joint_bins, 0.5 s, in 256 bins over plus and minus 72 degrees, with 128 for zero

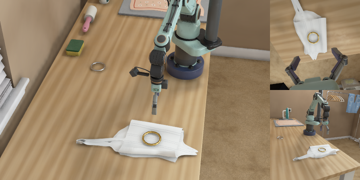R joints -37 45 -1 73 -1 62 79, 385 285 175, 1 0 -100, -67 -74 -1, 92. Camera 1136 1229 1216, -45 -64 -63, -82 57 1

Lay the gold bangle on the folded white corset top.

128 128 128 127 128 129 128 254
